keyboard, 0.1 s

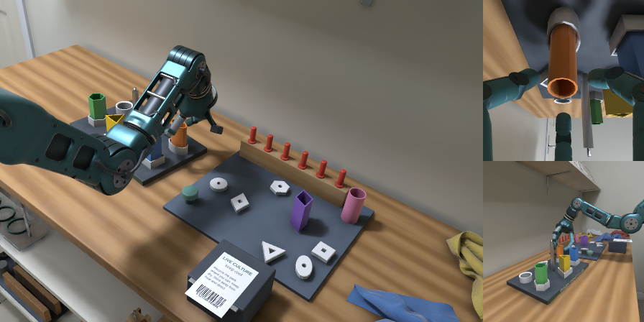R -105 610 940, -42 82 39, -89 -28 -37, 58, tips 0 -37 152, 32 18 152, -32 19 152. Base. Camera 711, 6 61 79, 100 -10 0

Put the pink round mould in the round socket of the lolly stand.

> d2 r9 s1
